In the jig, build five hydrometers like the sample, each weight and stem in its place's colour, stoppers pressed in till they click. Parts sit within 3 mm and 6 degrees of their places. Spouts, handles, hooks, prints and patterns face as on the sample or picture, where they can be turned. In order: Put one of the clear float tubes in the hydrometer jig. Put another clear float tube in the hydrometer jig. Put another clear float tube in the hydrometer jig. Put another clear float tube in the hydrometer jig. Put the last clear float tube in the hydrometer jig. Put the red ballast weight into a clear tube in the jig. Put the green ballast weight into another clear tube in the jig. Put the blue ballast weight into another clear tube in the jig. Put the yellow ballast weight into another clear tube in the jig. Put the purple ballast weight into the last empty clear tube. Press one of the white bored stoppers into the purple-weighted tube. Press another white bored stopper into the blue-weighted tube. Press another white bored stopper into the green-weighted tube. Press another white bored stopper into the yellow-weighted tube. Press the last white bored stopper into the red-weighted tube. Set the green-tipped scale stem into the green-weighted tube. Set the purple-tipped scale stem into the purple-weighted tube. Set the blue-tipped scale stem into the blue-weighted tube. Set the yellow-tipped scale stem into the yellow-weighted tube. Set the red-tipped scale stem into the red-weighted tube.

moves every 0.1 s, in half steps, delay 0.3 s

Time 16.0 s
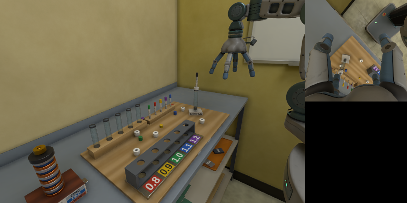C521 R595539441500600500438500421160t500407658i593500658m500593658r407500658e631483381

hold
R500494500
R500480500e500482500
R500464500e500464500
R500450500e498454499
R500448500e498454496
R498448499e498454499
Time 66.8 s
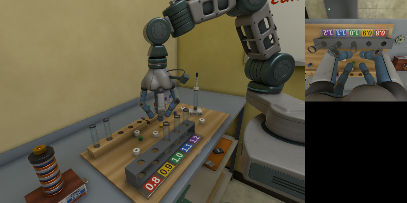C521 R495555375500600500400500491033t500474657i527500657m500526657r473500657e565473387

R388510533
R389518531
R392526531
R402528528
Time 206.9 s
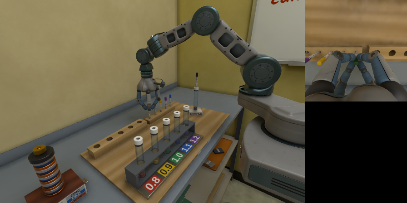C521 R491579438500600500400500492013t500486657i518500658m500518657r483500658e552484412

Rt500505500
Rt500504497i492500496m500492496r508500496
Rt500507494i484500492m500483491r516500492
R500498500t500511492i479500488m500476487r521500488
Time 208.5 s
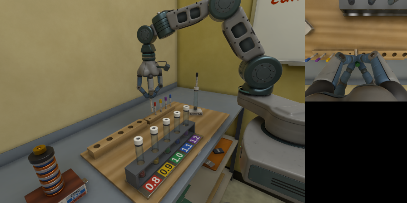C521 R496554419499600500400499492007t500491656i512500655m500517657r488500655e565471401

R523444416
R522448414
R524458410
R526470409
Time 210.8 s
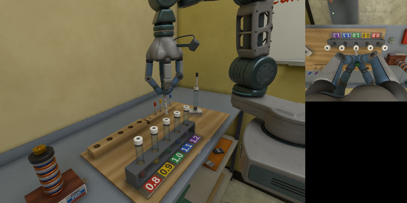C521 R509536371499600500400499492007t500491656i512500655m500517657r488500655e579464389

R504510501498500506500i485502491m499479488r516502491
R504512501498500506500t500509495i485503491m499478488r516503491
R503512499i485503491m499478488r516503491
R501512498i485503491m499478488r516503491
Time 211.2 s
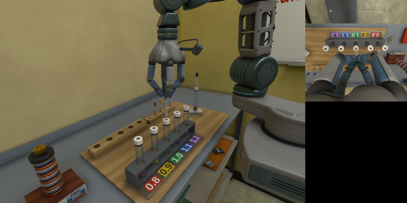C521 R510538371495600499401495492007t500491656i512500655m500517657r488500655e583463389

R500512500i485503491m499479488r516503491
R500512500i485503491m499479488r516503491
R500510500i485503491m499479488r516503491
R500510500i485503491m499479488r516503491
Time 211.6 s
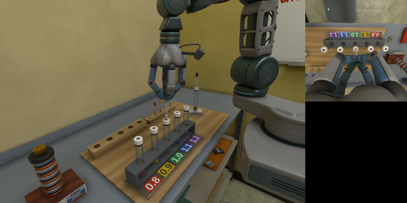C521 R510541371493600499401493491007t500491656i512500655m500517657r488500655e584463390

R500514500i485503491m499479488r516503491
R500514500i485503491m499479488r516503491
R500514500i485503491m499479488r516503491
R502516501i485503491m499479488r516503490
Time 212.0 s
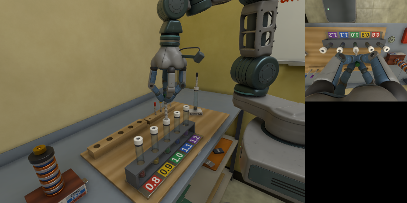C521 R510543371493600499401493492007t500491656i512500655m500517657r488500655e583463390

R502516501i485503491m499479488r516503490
Ri485503491m499479488r516503490
Ri485503491m499479488r516503491
Ri485503491m499479488r516503491
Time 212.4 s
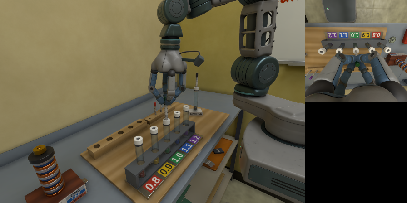C521 R510545371493600499401493492007t500491656i512500655m500517657r488500655e583463390

Ri485503491m499479488r516503491
Rt500506497i489502494m499485492r511502494
R500502500t500502499i497501498m500496498r503501498
Rt500499500i501500500m500501500r499500500
R499500502t500496500i503500500m500503500r497500500
Rt500495500i504500500m500504500r496500500
hold
R498500499t500494500m500501500
Ri501500501m500498500r499500501
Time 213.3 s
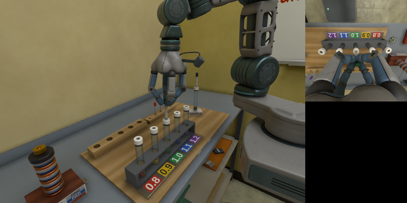C521 R510545371493600499401493492014t500488656i515500655m500521657r485500655e583463390

Rt500496501i502500502m500497500r498500502
R500498500501500498500t500496501i503500502m500499500r497500502
R500490500501500491500
R498480499502500487500
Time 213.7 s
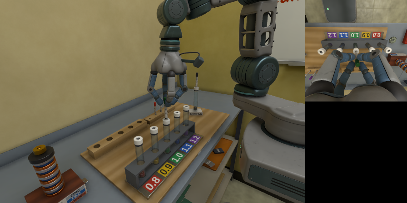C521 R510545371493600499401493491020t500482657i518500656m500520657r482500657e583463389

R498468499502500489500i502500500
R500458507501500496500r499500500
R502454533i501500500
R505462561
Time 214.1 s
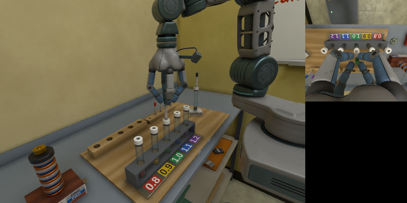C521 R510540371500600500400500491022t500479657i520500657m500521657r480500657e579464389

R503490584
R504516597
R505530600e507508522
R505532600
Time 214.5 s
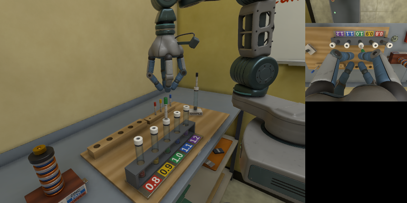C521 R511534382500600500400500491023t500479657i521500657m500521657r479500657e582463391

R506534598
R503534599
R503534599
R505532600
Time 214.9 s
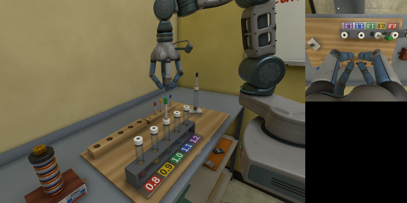C521 R512541404500600499400500491023t500479657i521500657m500521657r479500657e583465395

R504534597
R504534597
R503534599
R505534600
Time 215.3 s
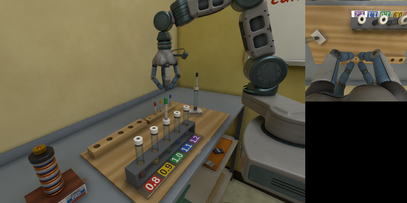C521 R513548425500600499400500491023t500479657i521500657m500521657r479500657e579467402

R506534598
R504532597
R504532594
R503530589
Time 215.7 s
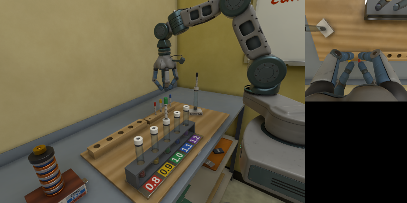C521 R514555446500600499400500491023t500479657i521500657m500521657r479500657e574472411

R503524567
R501514542e493522524
R499506519
hold
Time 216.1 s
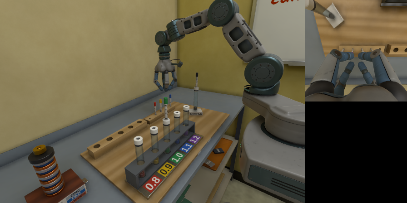C521 R515562465500600499400500491023t500479657i521500657m500521657r479500657e569478421

hold
hold
hold
hold
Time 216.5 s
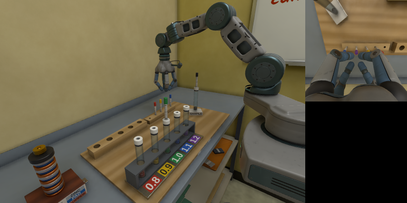C521 R515563467500600500400500491023t500479657i521500657m500521657r479500657e569480422

hold
R500514500
R500532500
R500546500
R500552500
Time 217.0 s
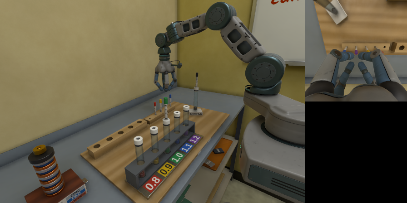C521 R515564467500600500400500491023t500479657i521500657m500521657r479500657e569480422

R500548500
R500542500
R500530500t500504499i495500498m500495498r506500498
R501518498t500503500i497500500m500498500r502500500
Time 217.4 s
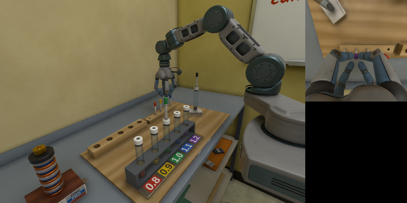C521 R515574467500600500400500491023t500479657i521500657m500521657r479500657e567483424

R500508500t500505498i493500497m500493497r507500497
Rt500500501i500500501m500500501r499500501
R500500500t500503499i496500498m500495498r505500498
Rt500498501i503500502m500503502r497500502
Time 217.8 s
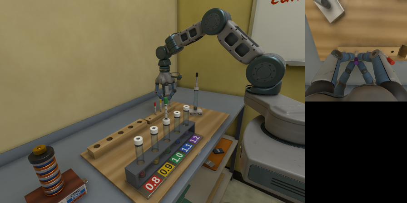C521 R515579467500600500400500491014t500483656i516500656m500516656r484500656e566484425

Rt500504500i498500501m500498501r502500501
Rt500503501i499500502m500499502
Ri497500501m500497501r504500501
Rt500500501i496500500m500498500r504500500
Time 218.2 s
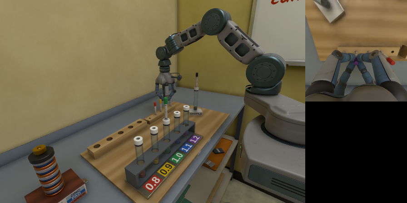C521 R515579467500600500400500491014t500483657i517500657m500517657r484500657e566484425

Rt500501500i499500500m500499500r501500500
Rt500506497i492500496m500491496r507500496
Rt500512494i484500491m500484491r515500491
Rt500515491i479500487m500479487r521500487
R500498500t500513492r520500488
